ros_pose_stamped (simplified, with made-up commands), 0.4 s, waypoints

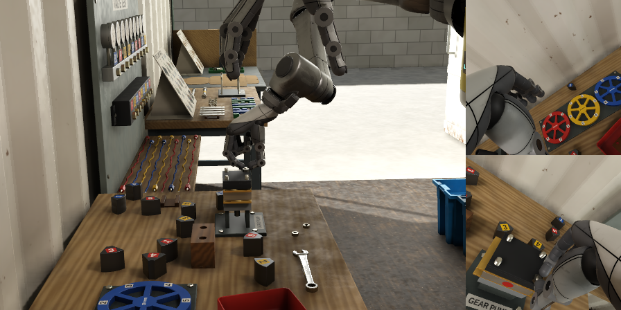R 528 -258 974, 0 1 -100, 99 -15 0, 0, tips 18 39 123, 19 61 124, 7 48 68, -11 46 60. L 498 341 1266, 0 0 -100, -100 0 0, 104, tips 9 10 133, 25 -112 135, 6 -113 135, -11 -113 131. Base. Camera 570 1071 1349, -1 -97 -25, -100 2 -2
right_pose: {position: {x: 0.5277, y: -0.2576, z: 0.9742}, orientation: {x: -0.757, y: -0.653, z: -0.003, w: 0.002}}
right_gripper: {position: 0.0000}
right_thumb: {thumb_x: 0.0176, thumb_y: 0.0389, thumb_z: 0.1233}
right_index: {index_x: 0.0189, index_y: 0.0610, index_z: 0.1240}
right_middle: {middle_x: 0.0067, middle_y: 0.0485, middle_z: 0.0677}
right_ring: {ring_x: -0.0108, ring_y: 0.0464, ring_z: 0.0599}
left_pose: {position: {x: 0.4983, y: 0.3414, z: 1.2662}, orientation: {x: 0.708, y: -0.707, z: -0.001, w: 0.000}}
left_gripper: {position: 0.1037}
left_thumb: {thumb_x: 0.0088, thumb_y: 0.0099, thumb_z: 0.1331}
left_index: {index_x: 0.0249, index_y: -0.1125, index_z: 0.1348}
left_middle: {middle_x: 0.0065, middle_y: -0.1126, middle_z: 0.1353}
left_ring: {ring_x: -0.0114, ring_y: -0.1131, ring_z: 0.1313}
base: {forward: 0.0000, left: 0.0000, turn_left: 0.000}

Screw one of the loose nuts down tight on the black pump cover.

right_pose: {position: {x: 0.5274, y: -0.2546, z: 0.9705}, orientation: {x: -0.873, y: -0.488, z: -0.001, w: 0.000}}
right_thumb: {thumb_x: 0.0209, thumb_y: 0.0645, thumb_z: 0.1110}
right_index: {index_x: 0.0237, index_y: 0.0399, index_z: 0.1101}
right_middle: {middle_x: 0.0067, middle_y: 0.0473, middle_z: 0.0689}
right_ring: {ring_x: -0.0108, ring_y: 0.0463, ring_z: 0.0602}
left_pose: {position: {x: 0.4991, y: 0.3423, z: 1.2655}, orientation: {x: 0.708, y: -0.707, z: -0.001, w: 0.000}}
base: {forward: -0.0001, left: 0.0001, turn_left: 0.000}
